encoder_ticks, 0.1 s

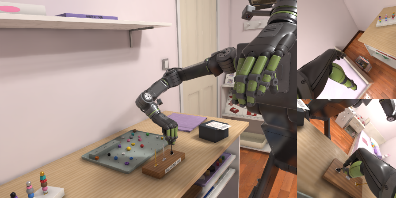R joints 49 66 -64 97 117 -78 -97, 358 -275 88, -1 11 -99, -42 90 11, 0, tips 15 38 124, 17 53 126, 7 43 71, -10 41 63, -22 39 57. L joints 81 42 -41 105 60 -110 43, 509 227 403, 0 0 -100, -100 0 0, 96, tips 15 12 123, 21 -106 124, 4 -106 125, -13 -107 122, -28 -104 102. Torso joints 443. Base. Camera 934 502 511, -51 -83 -22, -84 53 -7
2601,2805,1317,3147,3380,1158,949,0,15,38,124,17,53,126,7,43,71,-10,41,63,-22,39,57,2967,2523,1584,3241,2733,797,2537,96,15,12,123,21,-106,124,4,-106,125,-13,-107,122,-28,-104,102,443,0,0,2048

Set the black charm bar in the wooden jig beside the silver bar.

2605,2795,1315,3135,3377,1148,954,0,15,41,123,17,50,125,7,43,71,-10,41,63,-21,39,57,2967,2523,1585,3241,2733,796,2538,96,15,12,123,21,-106,124,4,-106,125,-13,-107,122,-28,-104,102,443,0,0,2048
